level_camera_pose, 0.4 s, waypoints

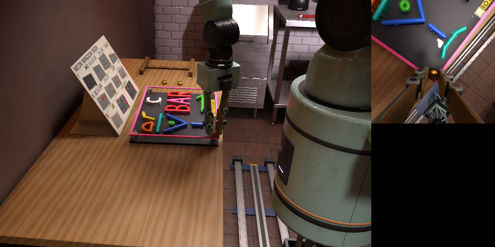R 114 625 1108, 0 100 1, 90 0 43, 25. Base. Camera 694, 1 48 88, 100 -2 0
R528656527500600501590500543025 B500500500

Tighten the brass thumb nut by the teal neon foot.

R529656527500600500598500479013
